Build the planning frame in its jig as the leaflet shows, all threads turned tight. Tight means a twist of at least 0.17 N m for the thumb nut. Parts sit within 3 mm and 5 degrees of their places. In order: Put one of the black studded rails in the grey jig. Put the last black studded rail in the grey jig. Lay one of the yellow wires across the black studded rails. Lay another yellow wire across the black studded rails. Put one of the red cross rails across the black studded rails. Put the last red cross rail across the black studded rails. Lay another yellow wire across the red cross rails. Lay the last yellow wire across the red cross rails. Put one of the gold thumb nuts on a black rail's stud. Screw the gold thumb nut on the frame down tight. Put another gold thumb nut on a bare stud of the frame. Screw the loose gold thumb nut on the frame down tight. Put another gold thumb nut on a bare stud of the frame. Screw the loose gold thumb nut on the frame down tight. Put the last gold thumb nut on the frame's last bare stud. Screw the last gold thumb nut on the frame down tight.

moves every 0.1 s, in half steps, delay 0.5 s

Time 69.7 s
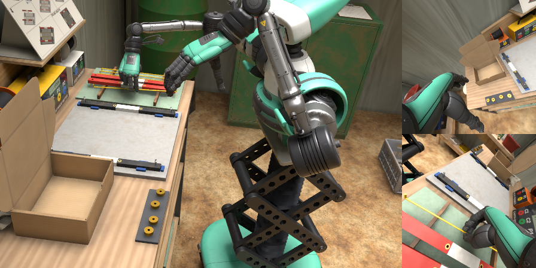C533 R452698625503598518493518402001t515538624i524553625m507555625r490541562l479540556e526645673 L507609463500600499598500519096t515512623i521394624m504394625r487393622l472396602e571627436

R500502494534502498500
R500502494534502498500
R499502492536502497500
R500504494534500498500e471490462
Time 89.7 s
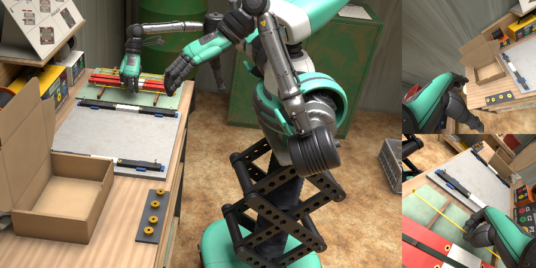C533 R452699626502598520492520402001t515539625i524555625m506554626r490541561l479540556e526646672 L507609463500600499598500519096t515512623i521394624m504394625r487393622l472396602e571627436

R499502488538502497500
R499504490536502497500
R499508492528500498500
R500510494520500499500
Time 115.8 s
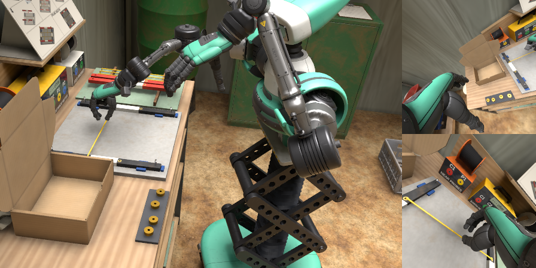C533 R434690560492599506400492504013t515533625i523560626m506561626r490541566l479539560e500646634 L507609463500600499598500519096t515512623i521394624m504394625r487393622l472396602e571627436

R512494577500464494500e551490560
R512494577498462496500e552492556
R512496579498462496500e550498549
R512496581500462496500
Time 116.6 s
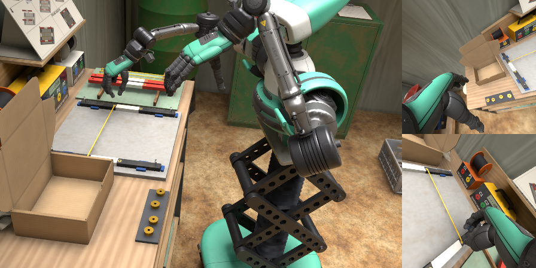C533 R440685592496600501413497452013t515533625i523560626m506561626r490541566l479539560e520644667 L507609463500600499598500519096t515512623i521394624m504394625r487393622l472396602e571627436

R513504595496462500500
R511506597496462500500
R511506599496462500500
R511506601494462502500
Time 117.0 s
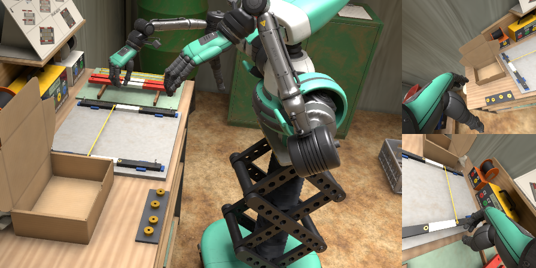C533 R442685610498600499429498429013t515533625i523560626m506561626r490541566l479539560e530644675 L507609463500600499598500519096t515512623i521394624m504394625r487393622l472396602e571627436

R511506601494462502500
R512508603496462502500e477498486
R511514595496466502500
R510518583498474502500
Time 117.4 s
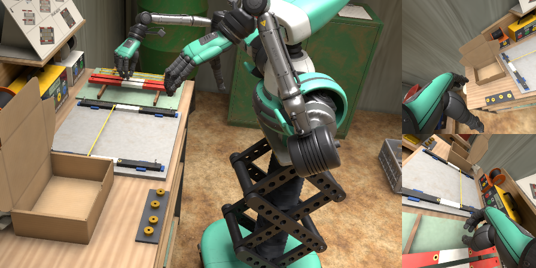C533 R445685631498600496452495413013t515533625i523560626m506561626r490541566l479539560e535645678 L507609463500600499598500519096t515512623i521394624m504394625r487393622l472396602e571627436

R509528568500482500500
R508532552
R504528534
R503514516502498500500
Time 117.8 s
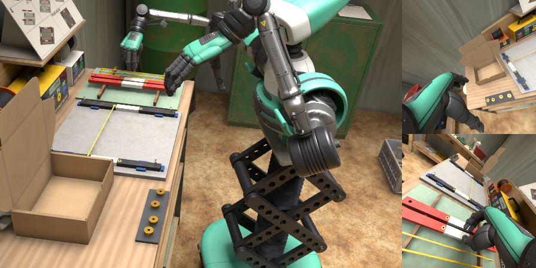C533 R448687653498600490478490403013t515533625i523560626m506561626r490541566l479539560e533645677 L507609463500600499598500519096t515512623i521394624m504394625r487393622l472396602e571627436

R500502502
hold
hold
hold
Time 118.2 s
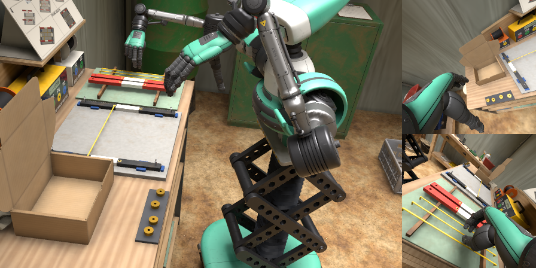C533 R450692668498599488492488401013t515533625i523560626m506561626r490541566l479539560e527647673 L507609463500600499598500519096t515512623i521394624m504394625r487393622l472396602e571627436

hold
hold
hold
R498500500
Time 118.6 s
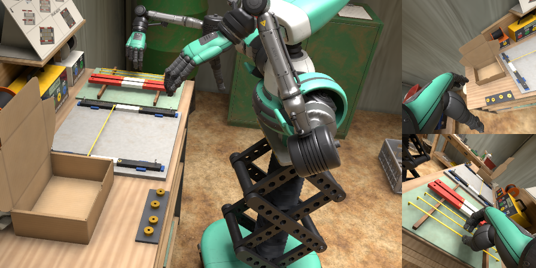C533 R450694670498599488492488401013t515533625i523560626m506561626r490541566l479539560e526647672 L507609463500600499598500519096t515512623i521394624m504394625r487393622l472396602e571627436

hold
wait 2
R502512500
R502524500
R500526500
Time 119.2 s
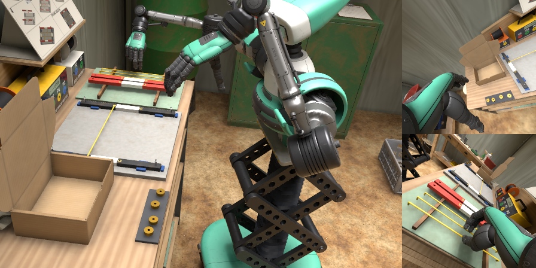C533 R450694670498599489492489401013t515533625i523560626m506561626r490541566l479539560e526647672 L507609463500600499598500519096t515512623i521394624m504394625r487393622l472396602e571627436

R500520500
R500516500500502500500
R500514500
R500508502
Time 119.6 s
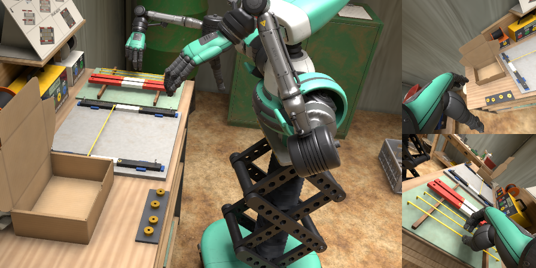C533 R450695670498599489492489401013t515533625i523560626m506561626r490541566l479539560e526648672 L507609463500600499598500519096t515512623i521394624m504394625r487393622l472396602e571627436

hold
R500500500
hold
hold
